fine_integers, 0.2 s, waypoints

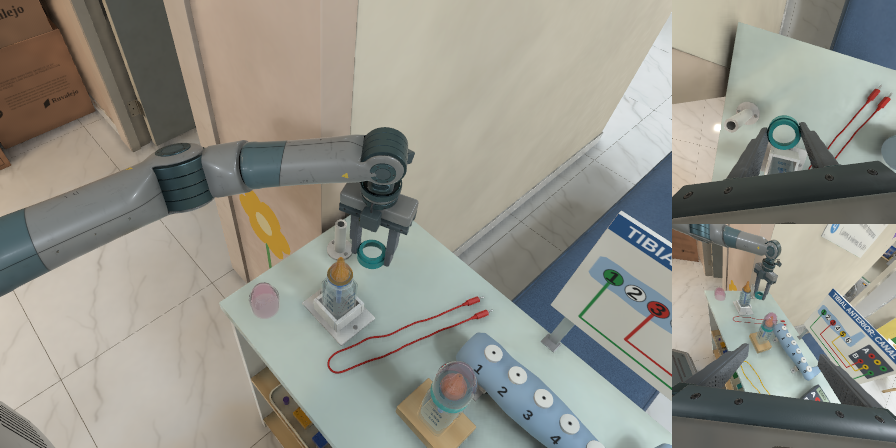R 400 -476 355, 69 43 -59, 68 -67 30, 128. L 717 -6 83, 0 -1 -100, 32 -95 1, 57. Base. Camera 254 -329 878, 46 42 -79, 69 -72 2
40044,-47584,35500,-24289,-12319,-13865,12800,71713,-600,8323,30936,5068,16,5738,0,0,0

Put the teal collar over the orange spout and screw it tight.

40038,-47580,35502,-24293,-12330,-13874,12800,70692,-678,12912,30215,8410,16,4741,0,3,-2
